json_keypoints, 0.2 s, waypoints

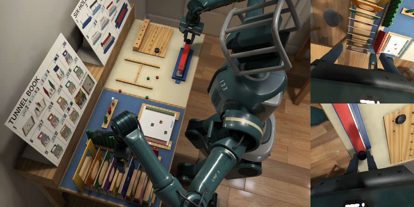R 304 -384 898, 1 1 -100, 99 -16 1, 25. L 384 372 1084, -1 0 -100, 0 -100 0, 110. Base. Camera 223 770 2067, 11 -53 -84, -97 -26 4
{"right": {"points": [303.0, -384.8, 1018.5, 282.2, -380.5, 898.3, 326.3, -387.5, 898.7]}, "left": {"points": [385.8, 372.2, 1203.5, 384.2, 307.2, 1083.5, 384.3, 437.2, 1083.6]}, "base": [0.0, 0.0, 0.000]}

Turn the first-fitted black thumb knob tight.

{"right": {"points": [303.7, -385.2, 1017.6, 295.4, -379.7, 897.6, 313.4, -388.3, 897.6]}, "left": {"points": [384.0, 371.2, 1203.2, 384.0, 306.2, 1083.2, 383.9, 436.2, 1083.2]}, "base": [0.5, 0.3, 0.000]}
